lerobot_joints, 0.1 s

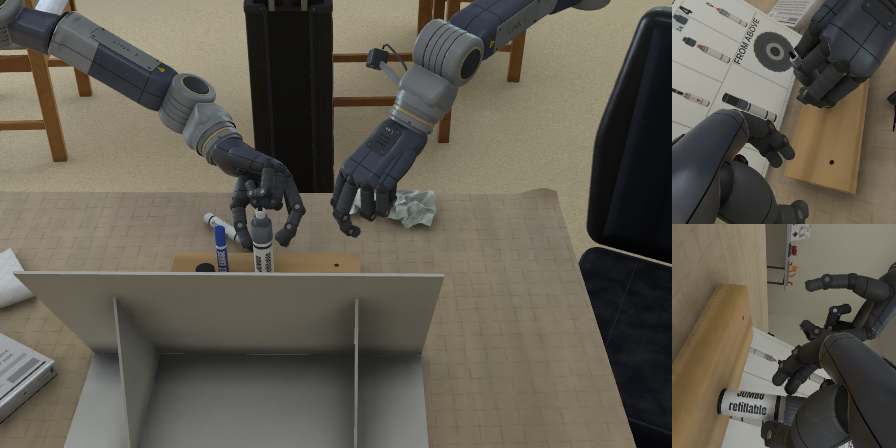R joints 37 67 -123 97 -38 -34 50, 533 -5 968, 85 2 -52, 10 98 19, 34, tips 15 22 124, 24 72 126, 6 71 125, -10 40 65, -21 38 58. L joints 49 76 -96 90 83 -47 -12, 525 132 995, 0 0 -100, -63 78 0, 41, tips 15 -19 124, 24 -74 125, 6 -75 125, -10 -40 66, -22 -40 59. Torso joints 681. Base. Camera 1465 98 1691, -80 -1 -60, 0 100 -1
{"right_j1.pos": 36.7, "right_j2.pos": 66.9, "right_j3.pos": -122.7, "right_j4.pos": 97.2, "right_j5.pos": -37.7, "right_j6.pos": -33.8, "right_j7.pos": 50.4, "right_grip.pos": 36, "right_thumb_x.pos": 15.0, "right_thumb_y.pos": 22.1, "right_thumb_z.pos": 124.5, "right_index_x.pos": 24.0, "right_index_y.pos": 71.6, "right_index_z.pos": 125.7, "right_middle_x.pos": 6.4, "right_middle_y.pos": 71.2, "right_middle_z.pos": 125.2, "right_ring_x.pos": -9.9, "right_ring_y.pos": 39.6, "right_ring_z.pos": 65.2, "right_little_x.pos": -21.4, "right_little_y.pos": 38.3, "right_little_z.pos": 58.2, "left_j1.pos": 49.5, "left_j2.pos": 76.0, "left_j3.pos": -96.4, "left_j4.pos": 90.3, "left_j5.pos": 83.0, "left_j6.pos": -47.2, "left_j7.pos": -11.7, "left_grip.pos": 42, "left_thumb_x.pos": 15.1, "left_thumb_y.pos": -18.9, "left_thumb_z.pos": 124.3, "left_index_x.pos": 24.0, "left_index_y.pos": -74.1, "left_index_z.pos": 125.4, "left_middle_x.pos": 6.2, "left_middle_y.pos": -75.0, "left_middle_z.pos": 125.2, "left_ring_x.pos": -9.9, "left_ring_y.pos": -40.0, "left_ring_z.pos": 66.1, "left_little_x.pos": -21.6, "left_little_y.pos": -39.6, "left_little_z.pos": 59.4, "t1.pos": 680.6, "forward.pos": 0.0, "left.pos": 0.0, "turn_left.pos": 0.0}

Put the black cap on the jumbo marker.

{"right_j1.pos": 37.2, "right_j2.pos": 68.9, "right_j3.pos": -124.5, "right_j4.pos": 101.4, "right_j5.pos": -36.2, "right_j6.pos": -37.2, "right_j7.pos": 49.9, "right_grip.pos": 37, "right_thumb_x.pos": 15.3, "right_thumb_y.pos": 21.1, "right_thumb_z.pos": 124.4, "right_index_x.pos": 24.0, "right_index_y.pos": 72.4, "right_index_z.pos": 125.7, "right_middle_x.pos": 6.4, "right_middle_y.pos": 72.0, "right_middle_z.pos": 125.2, "right_ring_x.pos": -9.9, "right_ring_y.pos": 39.7, "right_ring_z.pos": 65.7, "right_little_x.pos": -21.4, "right_little_y.pos": 39.3, "right_little_z.pos": 59.2, "left_j1.pos": 48.3, "left_j2.pos": 76.5, "left_j3.pos": -95.6, "left_j4.pos": 89.6, "left_j5.pos": 84.5, "left_j6.pos": -48.1, "left_j7.pos": -13.2, "left_grip.pos": 43, "left_thumb_x.pos": 15.2, "left_thumb_y.pos": -19.0, "left_thumb_z.pos": 124.3, "left_index_x.pos": 24.0, "left_index_y.pos": -74.0, "left_index_z.pos": 125.4, "left_middle_x.pos": 6.4, "left_middle_y.pos": -75.0, "left_middle_z.pos": 125.0, "left_ring_x.pos": -9.9, "left_ring_y.pos": -40.0, "left_ring_z.pos": 66.1, "left_little_x.pos": -21.4, "left_little_y.pos": -39.5, "left_little_z.pos": 58.7, "t1.pos": 680.5, "forward.pos": 0.0, "left.pos": 0.0, "turn_left.pos": 0.0}
